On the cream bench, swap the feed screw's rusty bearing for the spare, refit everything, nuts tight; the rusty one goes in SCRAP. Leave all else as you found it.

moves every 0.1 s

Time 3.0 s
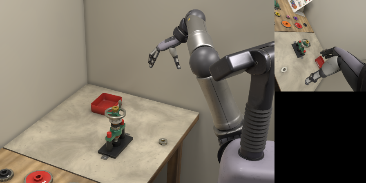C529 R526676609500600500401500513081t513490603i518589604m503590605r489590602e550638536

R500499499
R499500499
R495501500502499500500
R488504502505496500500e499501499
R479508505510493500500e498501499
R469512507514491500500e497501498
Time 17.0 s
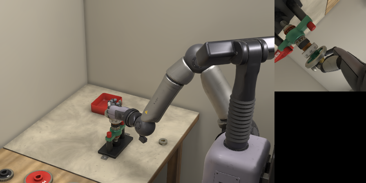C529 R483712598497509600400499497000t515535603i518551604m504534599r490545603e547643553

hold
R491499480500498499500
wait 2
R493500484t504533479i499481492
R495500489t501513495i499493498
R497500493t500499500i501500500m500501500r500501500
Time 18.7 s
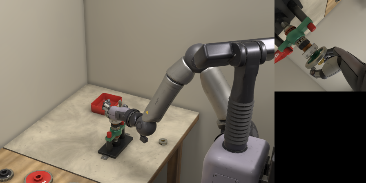C529 R483712598495509599400500495044t513511604i518568605m503567605r490568602e548643554

R500498498489501500500t500492500i500507500m500509500r500508500
R500497498482502501500
R500496497479502501500i500503500
R500496496477502501500
R500496496477502501500
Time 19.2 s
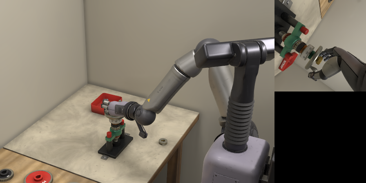C529 R483712597497535594400498498060t513503604i518575605m503575605r489576602e556641558

R500496496477502501500
R500496496477502501500
R500496496477502501500
R500496496477502500500
R500496497477502501500
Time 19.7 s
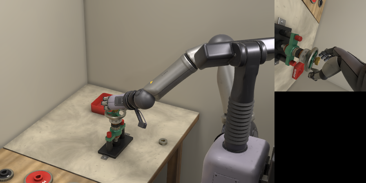C529 R483712595500564577400497502060t513503604i518575605m503575605r489576602e566639563

R500496497477502501500
R500496497477502501500
R500497497477502501500
R500497497477502501500
R499497498477502501500
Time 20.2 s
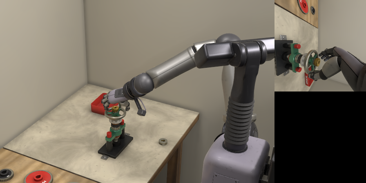C529 R483712593500585552400497506060t513503604i518575605m503575605r489576602e573641569

R499497498477502501500
R500497499476502501500
R500498499476502501500
R500498500477502501500
R500498500477502500500
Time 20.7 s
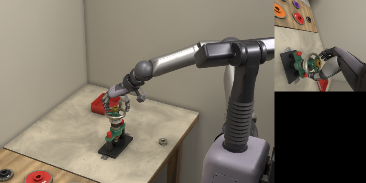C529 R483711592500598520401498510060t513503604i518575605m503575605r489576602e578649582

R500498500477502500500
R507498509481502500500
R520499524e524528524
R526500519e529521517
R523500494e524507505
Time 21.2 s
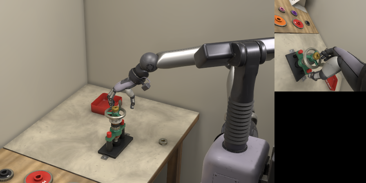C529 R489711598500600500401500512062t513503604i517579605m503575605r489576602e585659592

R510499466500500500500e510491492
R497499449i501493501e494480484
R488498460i502486502
R482498491i501489501m503490500
R489499524i501498500m502494500r503492501
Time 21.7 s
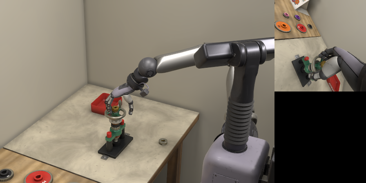C529 R486710587500600501401500513059t513503604i517573605m503576605r489578602e583655588

R506501547i501501500m501499500r501495501
R519501534i500503500r500499500
R521500498
R511498466e509492493
R497498448i501494501
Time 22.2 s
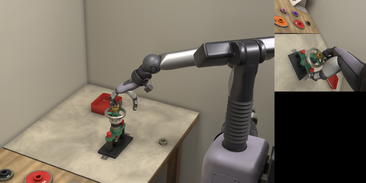C529 R489711594500600500401500514069t513503604i515587603m501581605r489576602e587658591

R487498459i503486503
R482498490i502488502m503489501
R489498523i501498500m501493500r503492501
R507501546m500499500r502495501
R519501534r501499500
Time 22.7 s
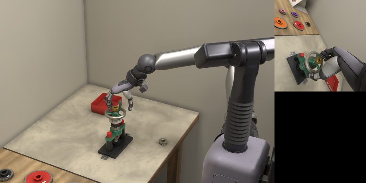C529 R487711596500600500401500512060t513503604i518576605m503575605r490575602e583657591

R520500498i500502500e522509506
R510498466i499498500r499501500e510501500
R497498448i500494501e495491493
R488498460i502486502
R482498491i501488502m503490501
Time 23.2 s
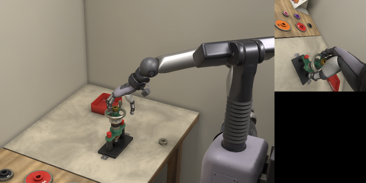C529 R487711587500600500401500513061t513503604i517575605m503578605r487582602e585658591

R482498514i501498500m502493500r503492500
R486501521m501498500r502494500
Ri500503500m501500500r501499500
Rm500501500
hold
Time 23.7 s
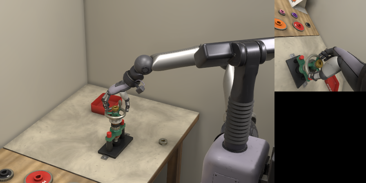C529 R483711592500600500401500512060t513503604i518576605m504575605r490575602e580659592

hold
hold
R500499499
R507499507
R520499523
R527499519
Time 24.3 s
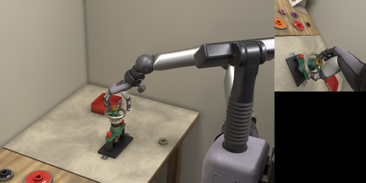C529 R485711595500600500401500512060t513503604i517576606m503576605r490576602e583660593

R523499495e524512508
R510499466e510503502
R497499449i501493500e494492494
R487498459i503486502
R482498491i502488501m503490500
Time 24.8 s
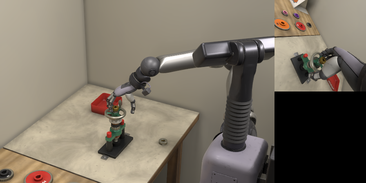C529 R488711588500600500401500513063t513503604i517576605m502581605r487583601e585660593

R489498524i501498500m501493500r503492501
R506500546i501501500m500498500r501495500
R519501533i500503500r500499500
R520500498m500501500e521510506
R511499466e509503502
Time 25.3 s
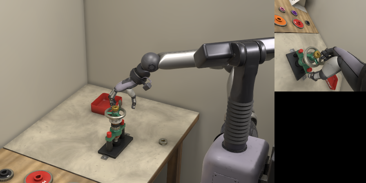C529 R489711597500600500401500513063t513503604i517581604m503575605r490575602e587665595

R497498448i501494501e494493496
R488498460i502486503
R482498490i501488502m504490501
R489498522i500497500m502492500
R506500545i501501500m501498500r501494500
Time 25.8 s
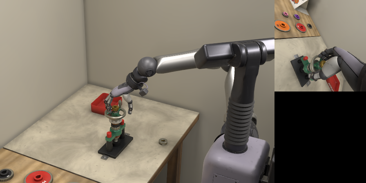C529 R485711589500600501401500513059t513503604i517573606m503575605r489577602e583663594

R519501533r500499500
R520500499i500502500m500501500
R510498466e508497498
R497498448i501493500
R488497459i504486502
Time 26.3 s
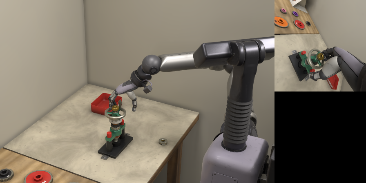C529 R489712592500600500401500514069t513503604i516583604m499585605r489576602e587665596

R482497490i502487502m503490501
R489498523i500498500m502493500r503492501
R506500545i500502500m501499500r502494500
R519501533r500499500
R520499498m500501500
